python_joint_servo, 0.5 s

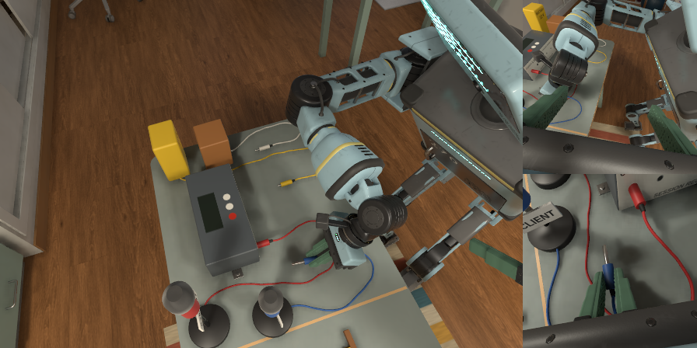R joints 133 8 -95 96 -115 96 106, 572 -6 40, 54 -20 -82, -34 -94 0, 14. L joints 110 50 -22 114 -47 92 -22, 372 183 295, -8 -83 -55, -98 17 -11, 110. Torso joints 294. Camera 777 170 783, -25 -49 -83, -85 52 -5
right.servo_j([2.326, 0.144, -1.656, 1.669, -2.008, 1.673, 1.852])
right.gripper.move(0.014)
left.servo_j([1.918, 0.878, -0.379, 1.995, -0.828, 1.597, -0.387])
left.gripper.move(0.110)
torso.move(0.294)

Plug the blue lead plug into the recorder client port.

right.servo_j([2.392, 0.454, -1.612, 1.926, -1.970, 1.653, 1.719])
right.gripper.move(0.000)
left.servo_j([1.915, 0.879, -0.377, 1.996, -0.828, 1.597, -0.389])
